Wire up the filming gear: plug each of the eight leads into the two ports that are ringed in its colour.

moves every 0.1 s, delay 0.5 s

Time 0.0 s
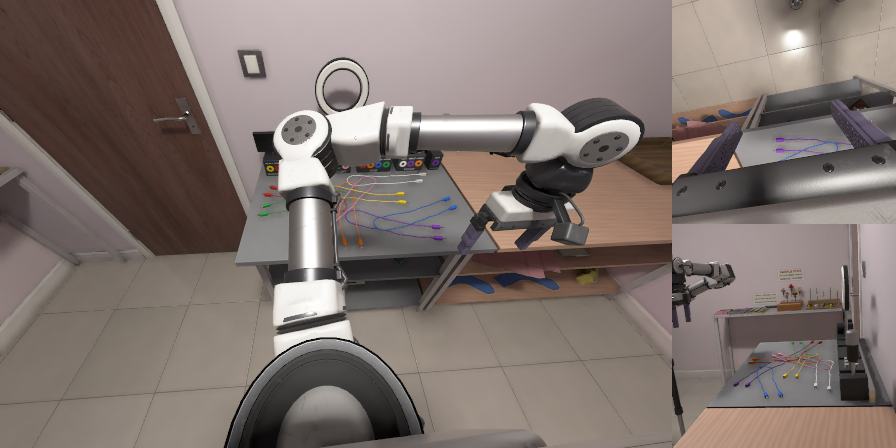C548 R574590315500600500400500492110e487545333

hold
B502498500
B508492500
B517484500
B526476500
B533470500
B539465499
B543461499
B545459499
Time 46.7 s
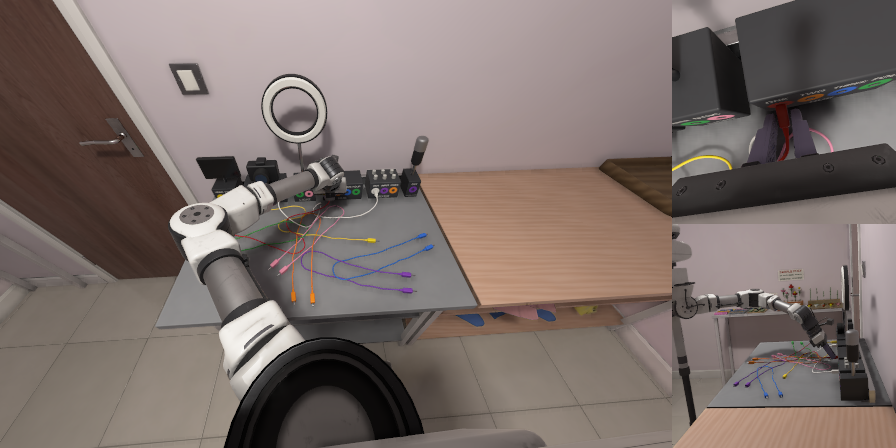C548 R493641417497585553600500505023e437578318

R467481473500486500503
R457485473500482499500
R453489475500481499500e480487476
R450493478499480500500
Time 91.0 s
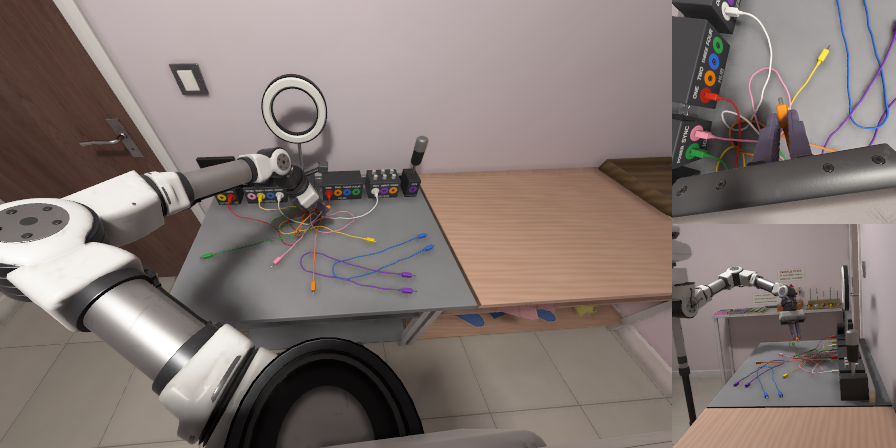C548 R491621379547585524546499411012e419548289

R507509523500479500500e511509520
R508510522501479500500e515503521
R507511522501480500500e519497522
R507511522500480500500
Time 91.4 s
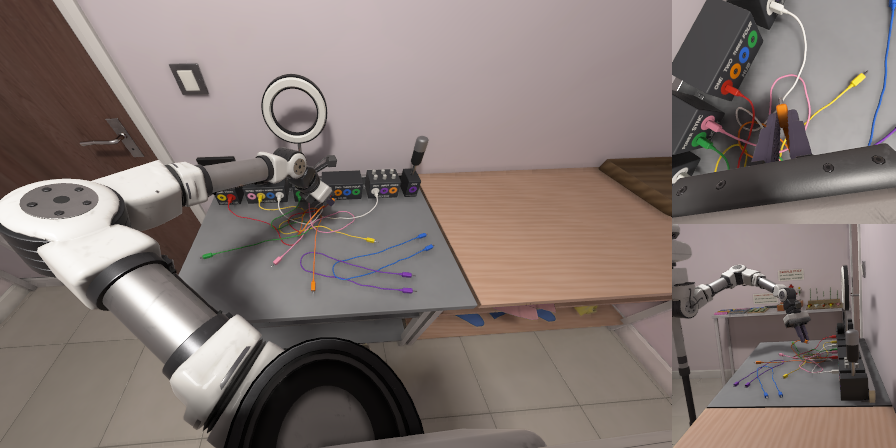C548 R495623390537585538572499431012e424548297

R506512521500479500500
R505515520500479500500
R504516518500480500500
R504516515500482500500
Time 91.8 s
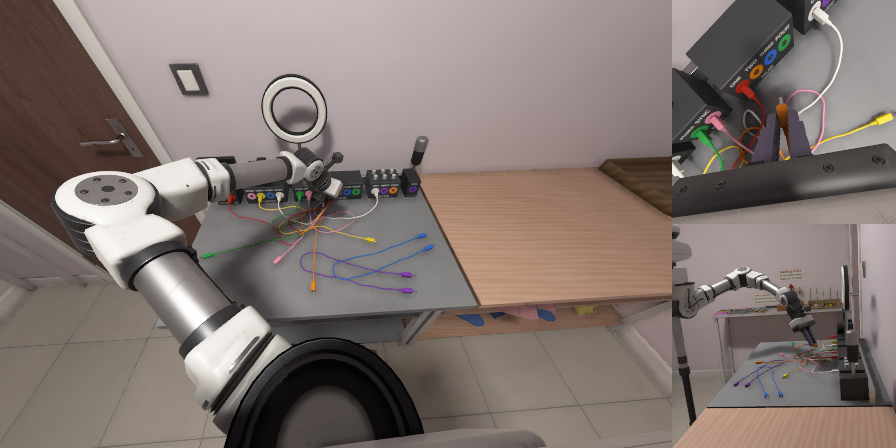C548 R498627399525585547589500454012e430550306

R503514513501484500500
R502513509501487500500
R501511507500491500500
R500509505500495500500
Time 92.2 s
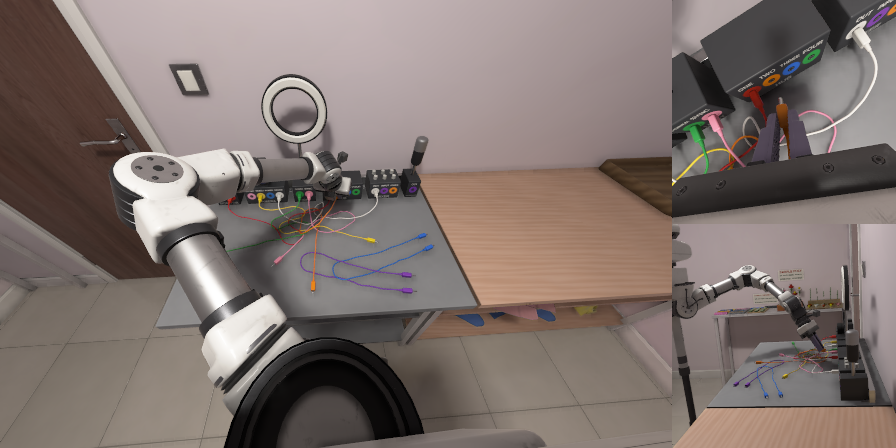C548 R501632406512585552598500478012e437550313

R500508504
R500505502
hold
hold
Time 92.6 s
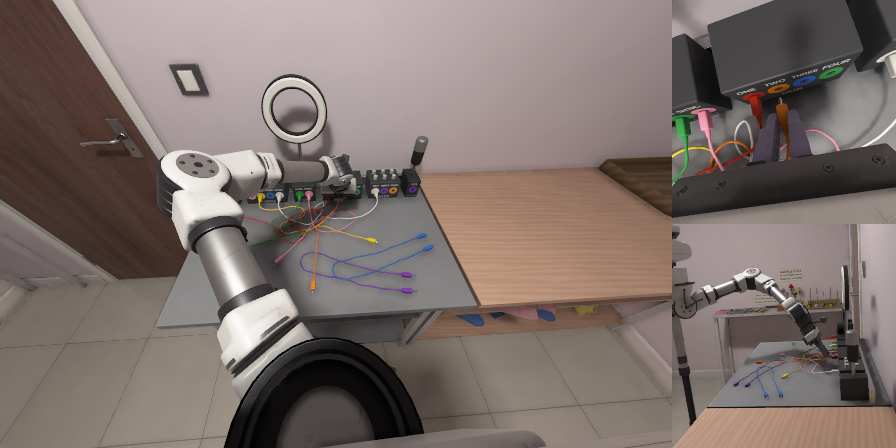C548 R502638412500585553600500500012e444554320

hold
R500501500
R500501501
hold
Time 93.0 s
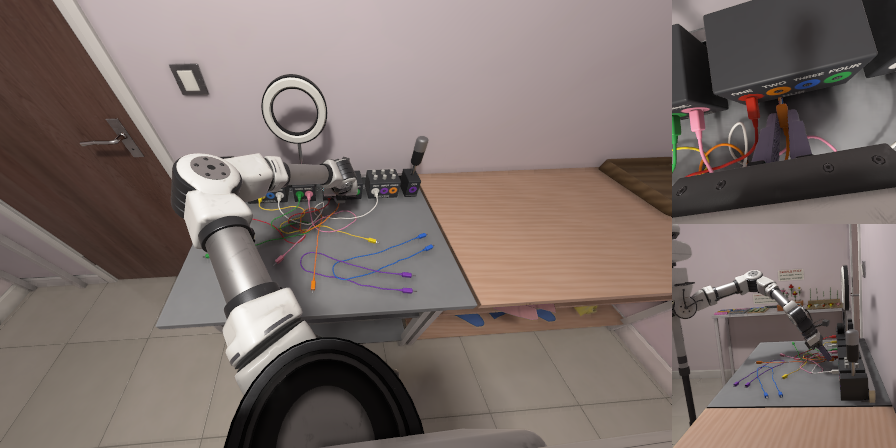C548 R502641414498585553600500505012e446556322

hold
hold
R501500502499499500500
R501501504
R500501505
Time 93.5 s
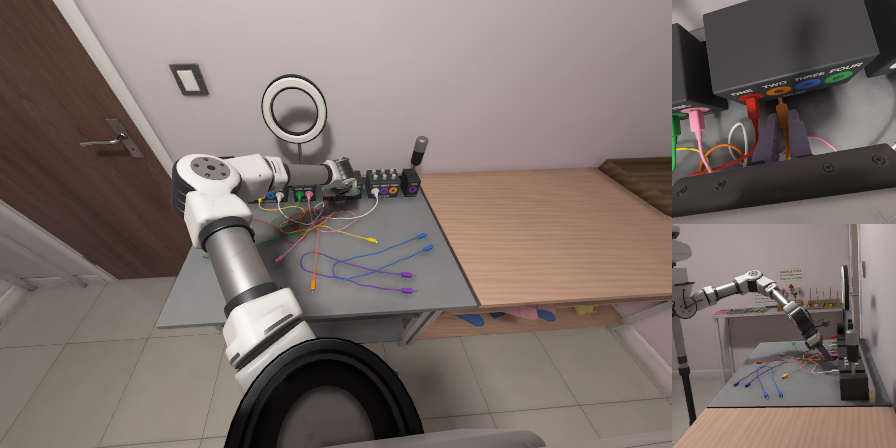C548 R502641414498585553600500505012e446556322

R499500506
R499500508
R500500509
R500501511
R500501513
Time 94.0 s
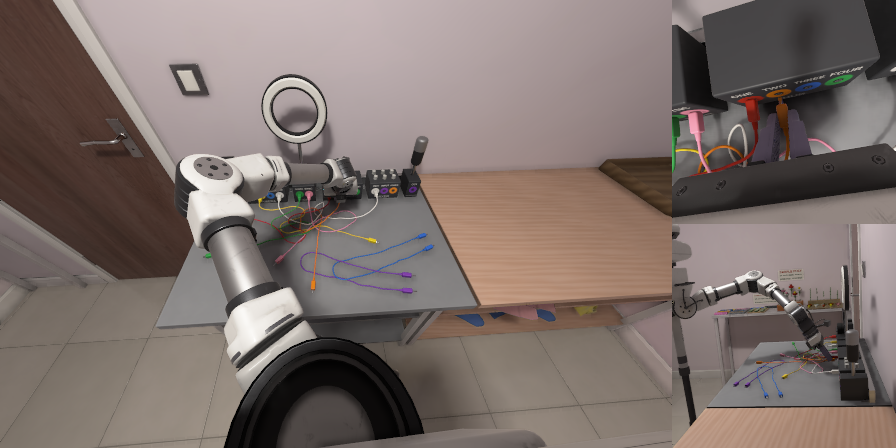C548 R502642415497585552600500506012e447557323

hold
R499501509
hold
hold
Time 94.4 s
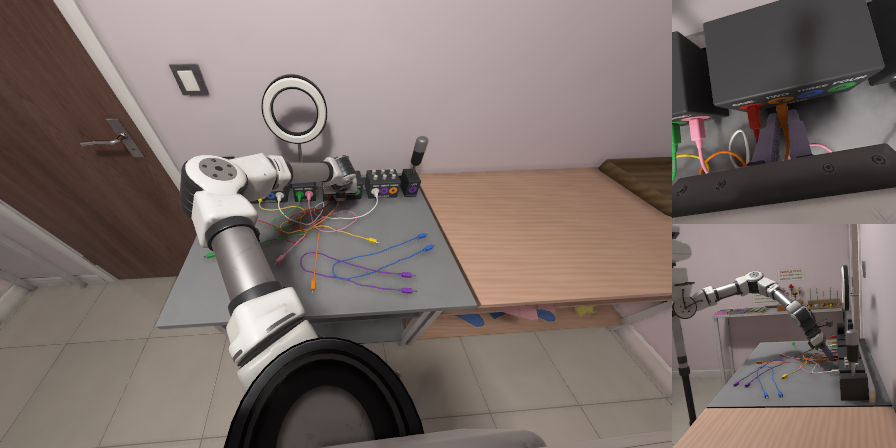C547 R502642417497585552600500506012e448558324

R500501509502500506500
R500501510501500511500
R500501510502500504500
R500501510503500491500
R500501510504500483500
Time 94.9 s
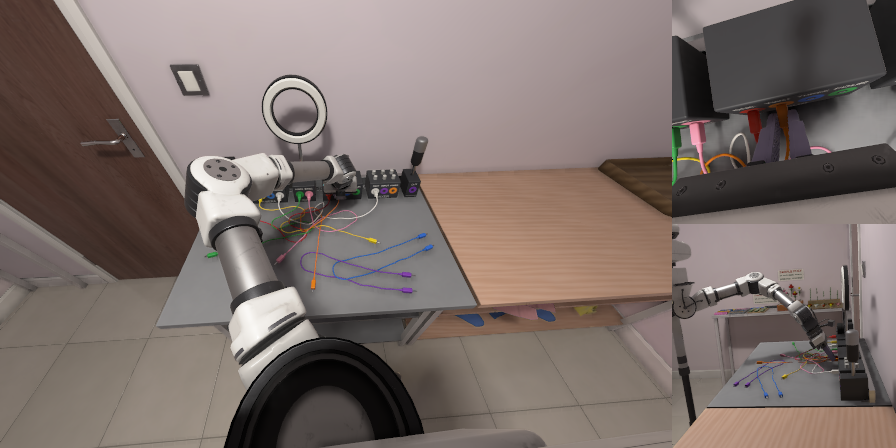C547 R502642419497586551600500506012e449558325

R500501510503500484500
R500501510503500496500
R500501510502500508500e515493508
R500500510502500509500
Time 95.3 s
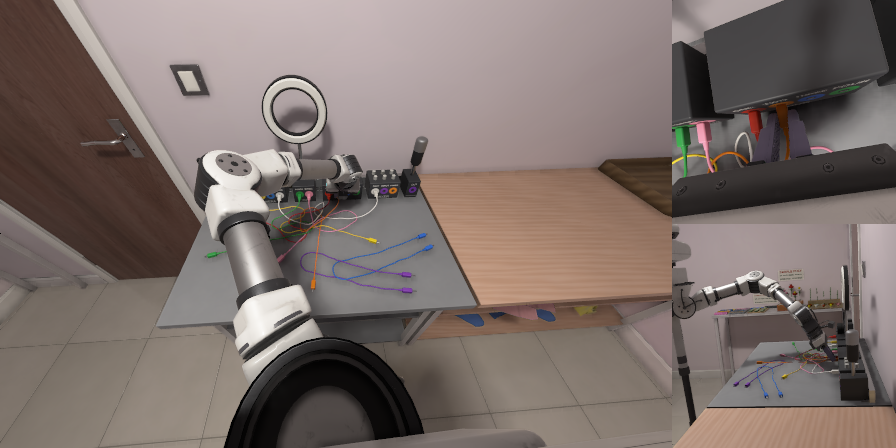C547 R502642419491586551600506506012e450558326

hold
hold
R500500504
R501500500
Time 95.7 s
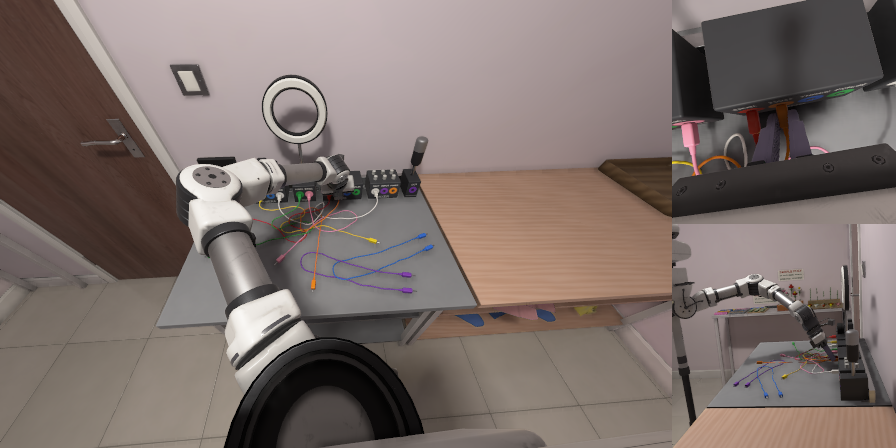C547 R502642419504586551599492506012e446561323

R501499498
hold
R501499499
hold
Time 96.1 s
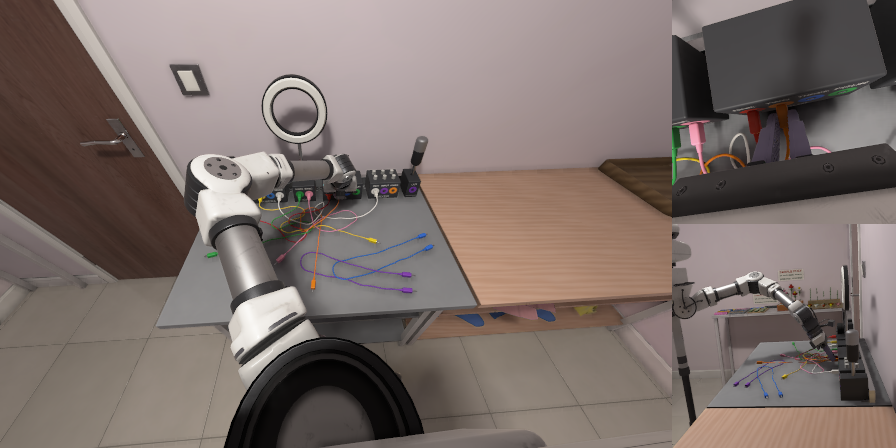C547 R502642419497586551600500506012e449558325

R501499499500500500511
hold
hold
hold
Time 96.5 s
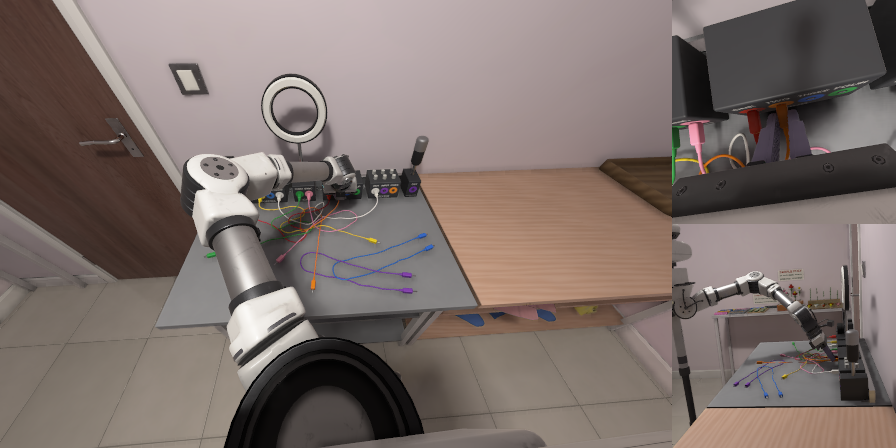C548 R502642418498585553600499506012e448557324

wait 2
R499499498
R498493492500499500500
R497486485500497500500
R495484480500491500503
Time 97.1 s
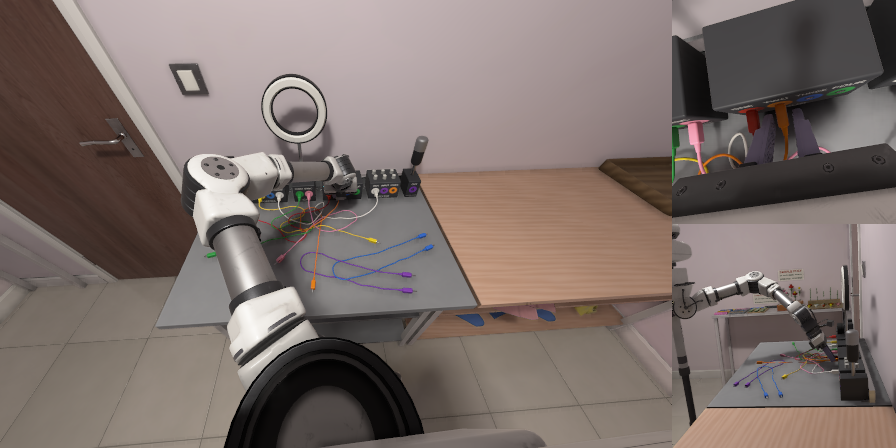C548 R502641418498585553600499506023e448557324

R493486479500484500500
R491490480500480500500
R491492481500479500500e497500498
R489493481500479500500e496504499
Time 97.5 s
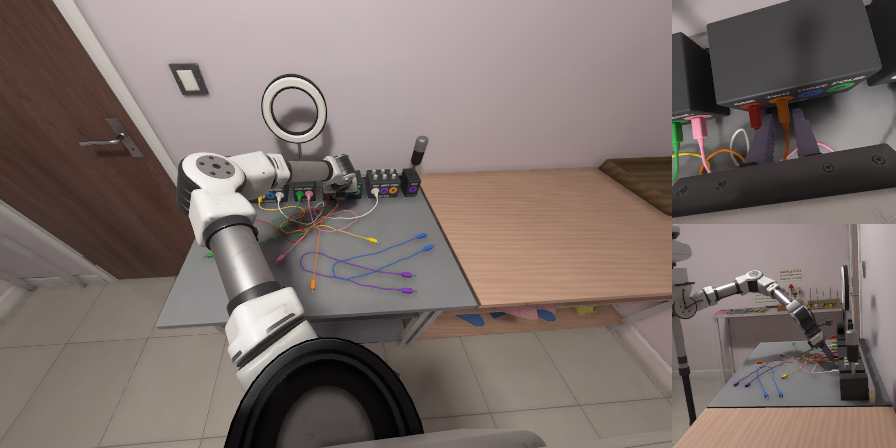C548 R502640416497585553600499507023e447556323

R489495481499479500500
R488495482499480500500
R488496482500480500500
R487497482500479501500
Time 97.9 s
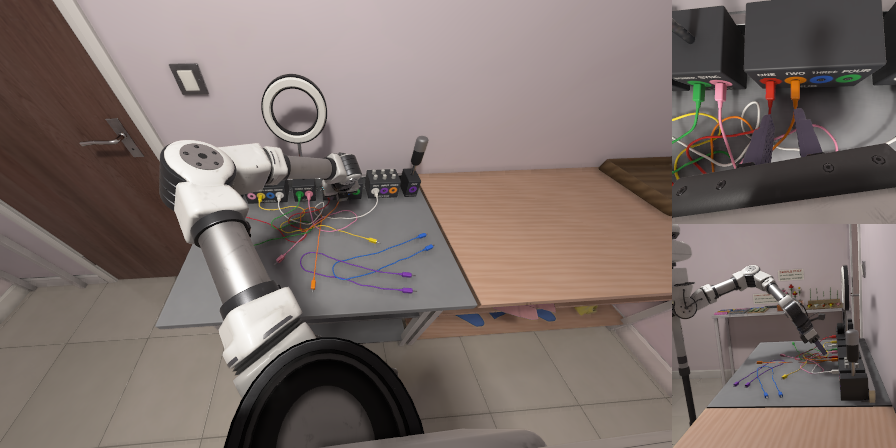C548 R498634407486585551596499529026e446550320

R487498482500479501500
R488499482499480500500e496508500
R487499481499480500500e493514500
R486500482500479500500e496509500
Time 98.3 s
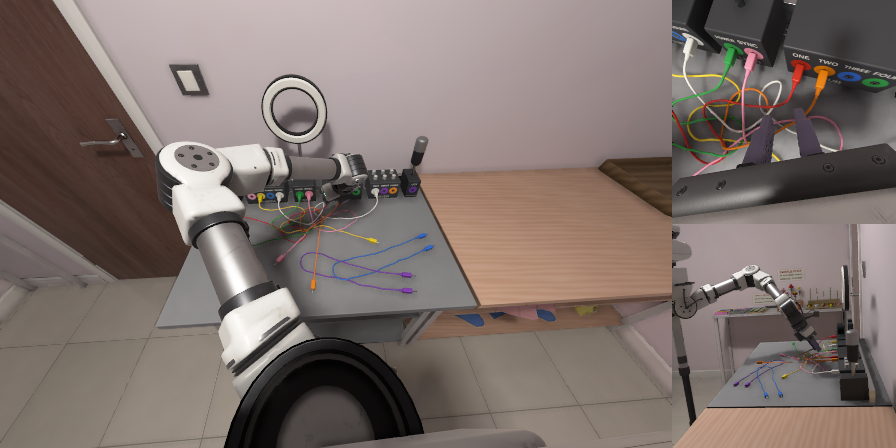C548 R494632400472585544584499555026e445550319

R486500482500479500500
R486500482500479500500
R486500483500480500500
R486501483500480500500
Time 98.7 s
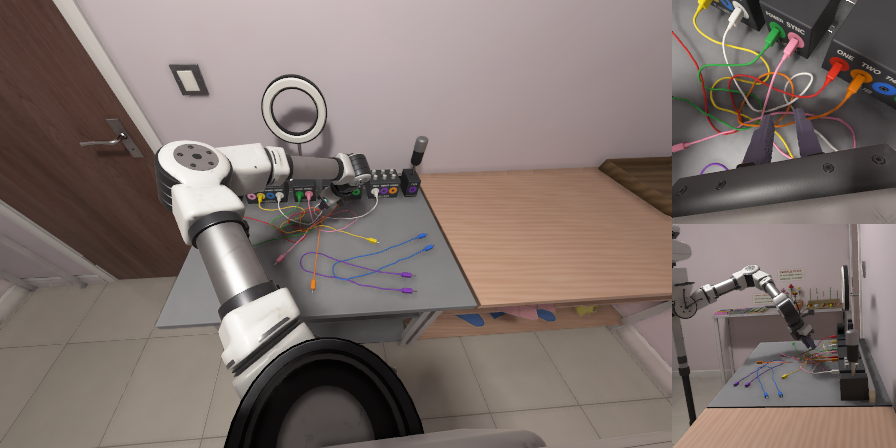C548 R488631392460585534564500577026e445549319

R487502482499479500500
R486502482499479500500
R486502483500479500500
R485502483500480500500
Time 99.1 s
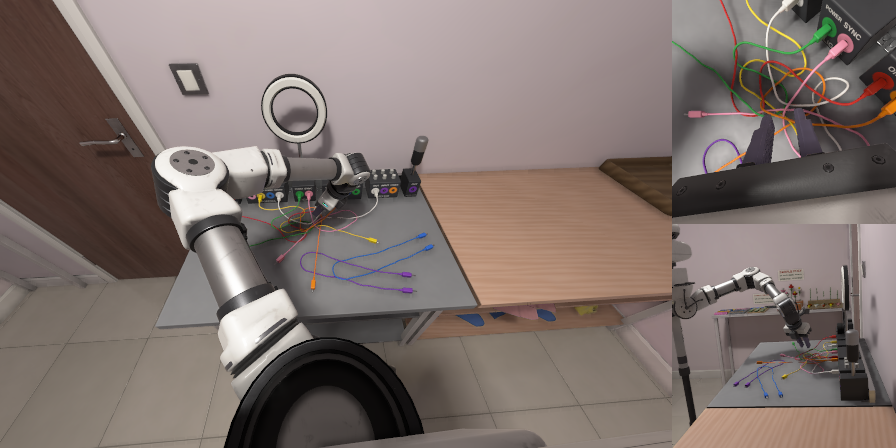C548 R482631385452585521539499592026e444551319

R486503483499480500500e497497497
R486504483499479500500e498496497
R486504483500479501500e496498496
R486504483500480500500e491505494
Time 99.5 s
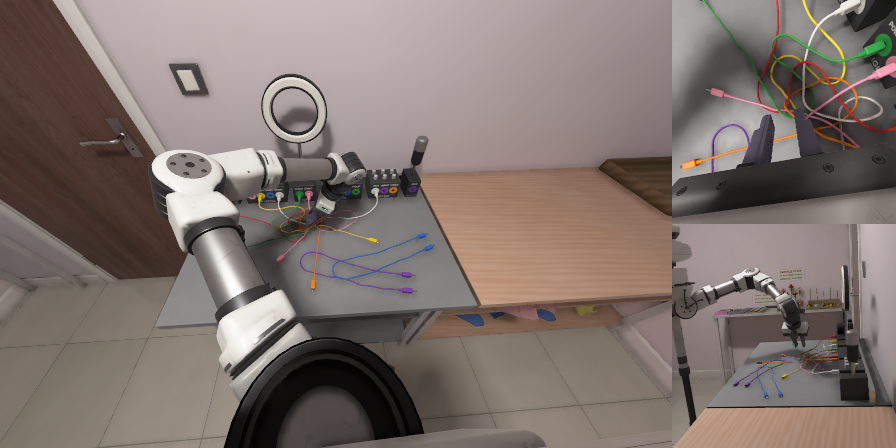C548 R477632378448585506511500599026e443552318

R486504483500480500500e490504493
R486506484500479500500e490505493
R486506484500479500500
R486507484499480500500
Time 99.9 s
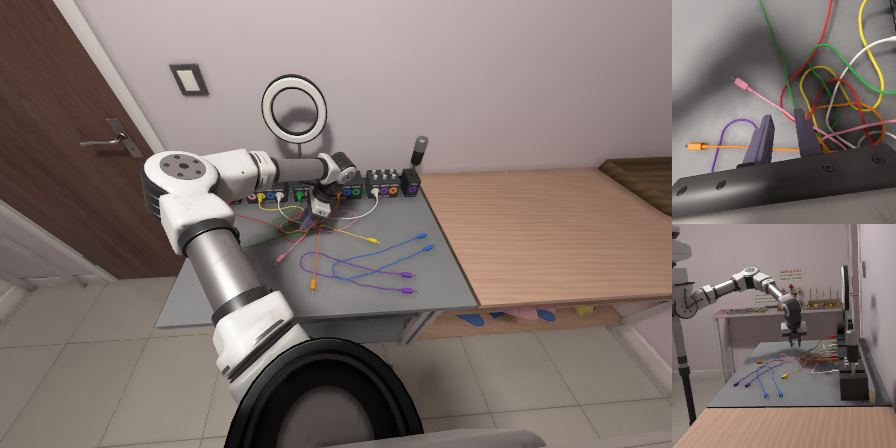C548 R470633370449585488478500597026e440552316

R487508484499481500500e503483496
R489509486499482500500e524454502
R491507489500484500500e534447505
R493505492501487500500e528464504
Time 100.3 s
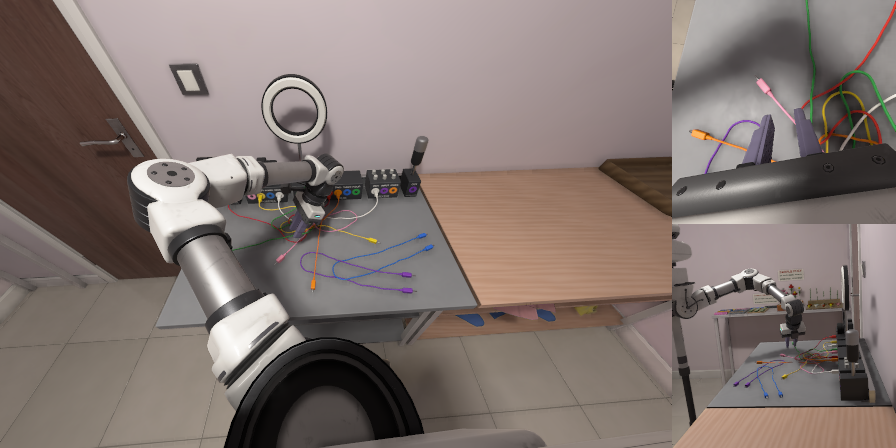C548 R465635364453585476453499589026e437553314

R494506494500490500500e519480503
R495505496500494500500e512490503
R497505497500496500500e507495502
R499504497
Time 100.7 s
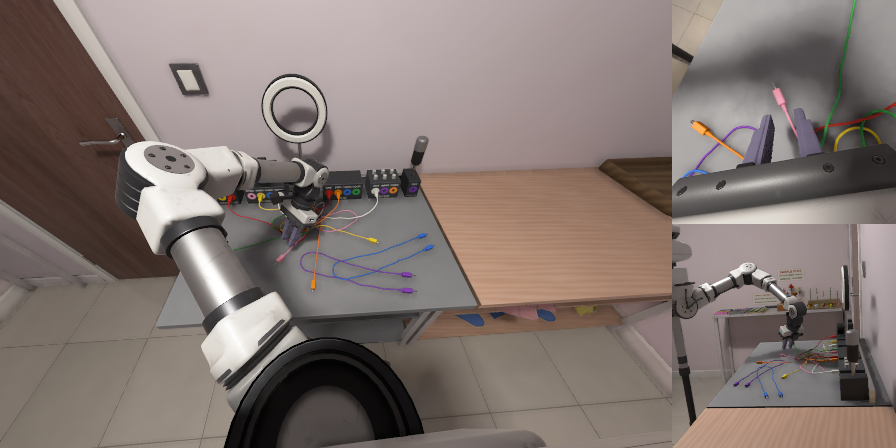C548 R460638358461585463432500573026e439546313

R499503499
hold
hold
hold
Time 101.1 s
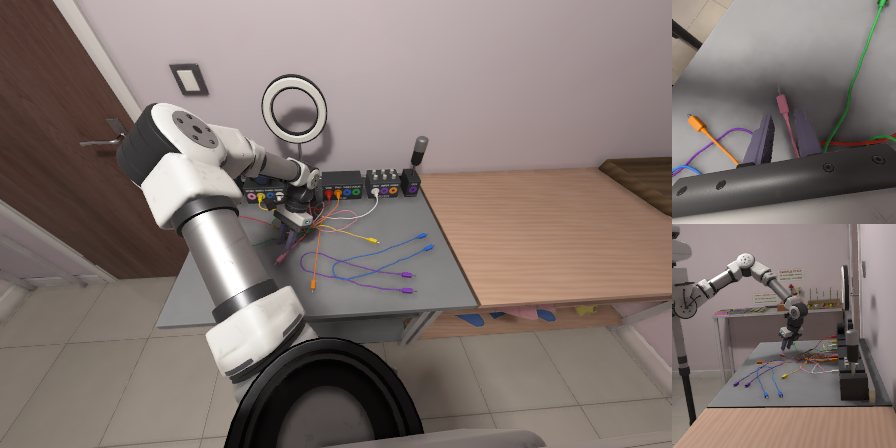C548 R457641356466585459423500564026e448536314

R498505497500499500500e503498501
R496510494500498500500e506497502
R495515492500497500500e508498504
R495516493500496500500e508500505
R497514495e506501505
